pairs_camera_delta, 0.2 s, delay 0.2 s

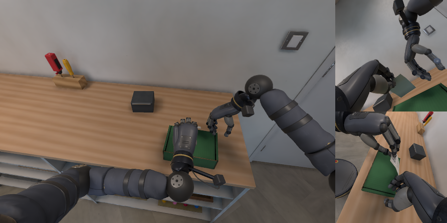R 207 83 597, 16 83 53, -87 -13 47, 30, tips 15 24 125, 21 69 125, 4 69 126, -13 70 122, -28 72 109. L 86 60 559, 16 -17 97, -9 98 18, 0, tips 15 -42 124, 21 -53 125, 4 -53 126, -12 -49 121, -28 -50 109. Base. Camera 619, 0 -71 -71

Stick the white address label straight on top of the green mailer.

R: position x=-2 y=-1 z=+0 rotation rx=-0.1 ry=+0.0 rz=-0.1 grip=+1 thumb thumb_x=+0 thumb_y=+0 thumb_z=+0 index index_x=+0 index_y=+0 index_z=+0 middle middle_x=+0 middle_y=+0 middle_z=+0 little little_x=+0 little_y=+0 little_z=+0 | L: position x=+8 y=+37 z=+11 rotation rx=-0.5 ry=+0.8 rz=+0.2 thumb thumb_x=+0 thumb_y=-6 thumb_z=-2 index index_x=-1 index_y=+5 index_z=-2 middle middle_x=+0 middle_y=+2 middle_z=-2 | base forward=+0 left=+0 turn_left=+0.0
